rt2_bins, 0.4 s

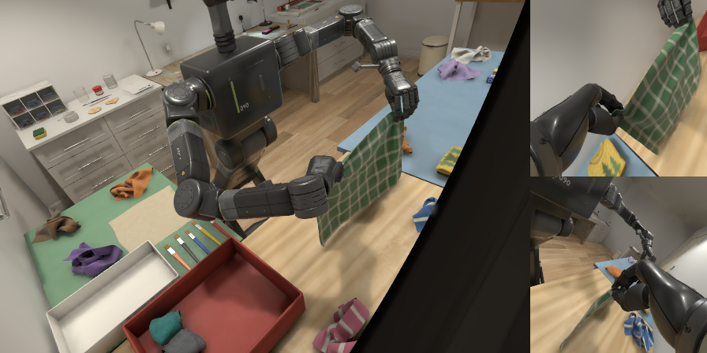R 447 -110 1072, -21 39 -90, -42 79 44, 0, tips 16 46 122, 23 58 125, 4 57 125, -13 51 122, -28 54 109. L 446 266 1073, 27 -20 -94, -77 55 -33, 0, tips 14 -46 121, 22 -56 125, 4 -57 124, -13 -52 121, -28 -54 109. Base. Camera 843 -561 1619, -63 44 -64, 68 72 -17

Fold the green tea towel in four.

0 109 128 108 124 126 128 254 128 128 128 128 128 128 128 128 128 128 128 128 128 128 128 109 128 109 133 135 129 255 128 128 128 128 128 128 128 128 128 128 128 128 128 128 128 128 128 128
